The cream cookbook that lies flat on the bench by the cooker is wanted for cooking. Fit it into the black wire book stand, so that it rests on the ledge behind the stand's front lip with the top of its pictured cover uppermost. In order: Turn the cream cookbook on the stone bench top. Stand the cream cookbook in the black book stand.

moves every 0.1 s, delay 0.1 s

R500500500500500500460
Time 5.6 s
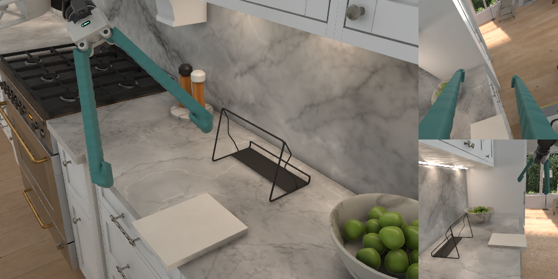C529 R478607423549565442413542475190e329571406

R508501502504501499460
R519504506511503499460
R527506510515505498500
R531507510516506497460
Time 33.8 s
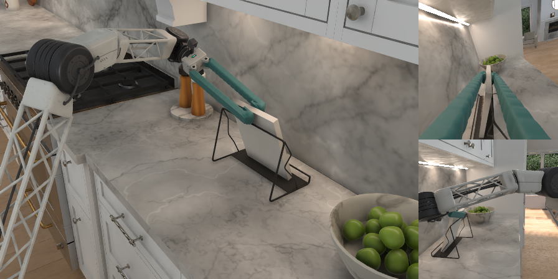C529 R536643551564531429423536447019e407595514

R500499500500500499536
R500500500
hold
R500500500
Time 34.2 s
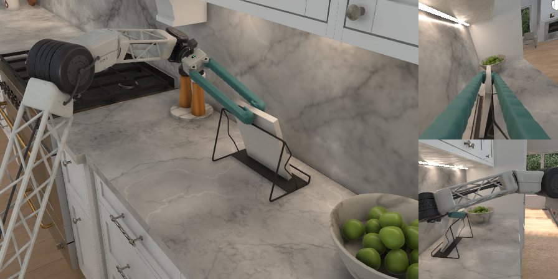C529 R536644551564530429424536447019e407595515

hold
hold
hold
hold
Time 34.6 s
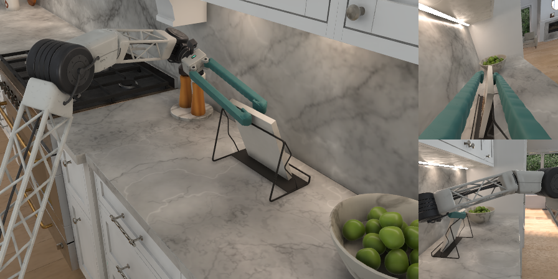C529 R536644551564530429424537447045e407595515

hold
hold
hold
R497490497
R491474493500499500500
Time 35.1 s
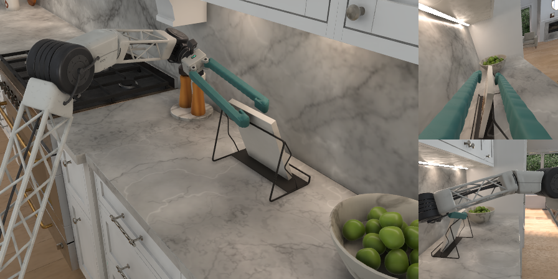C529 R536643551564530429424537447055e406594514

R484463489500498500500
R479460485500497500500
R474466482500495500500
R469474479500493500500
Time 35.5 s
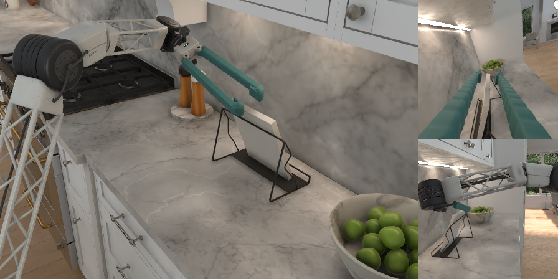C529 R530630547566530431425537445055e400589507

R467483477500491500500
R467490476500490501500
R466495476500490502500
R466499477501491502500
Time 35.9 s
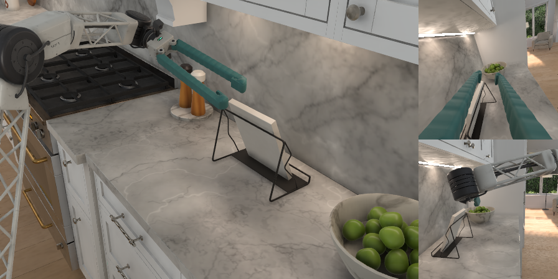C529 R517622537575528440434537434055e384576484

R466501477502491502500
R468502478501490502500
R470502479501490502500
R478503485501494502500
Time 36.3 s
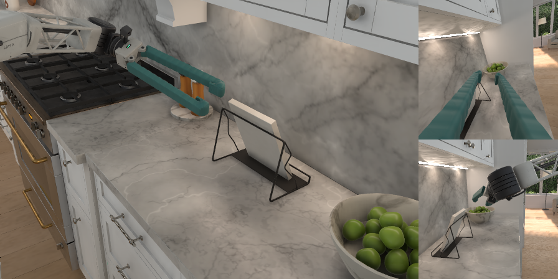C529 R502622527584528453446537424055e370569457

hold
R500501500501501503500
hold
hold
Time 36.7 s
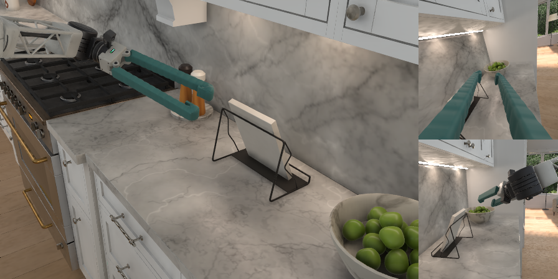C529 R496623523586529459450536421055e365567446

hold
hold
hold
hold
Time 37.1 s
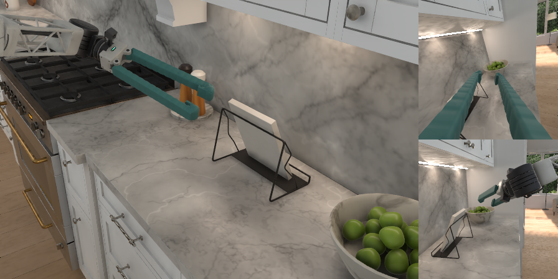C529 R496623523586530459449536422055e365567447

hold
hold
R500500500
hold
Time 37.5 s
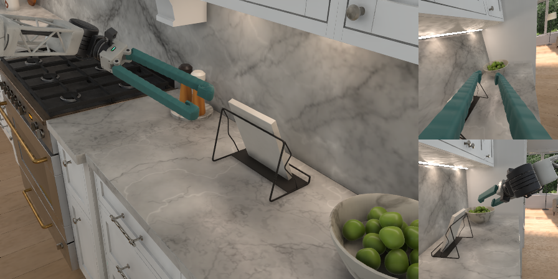C529 R496623523586530459449536422055e365567447

hold
hold
hold
hold
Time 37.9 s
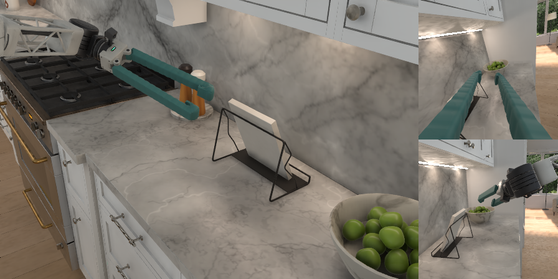C529 R496623523586530459449536422055e365567447

done
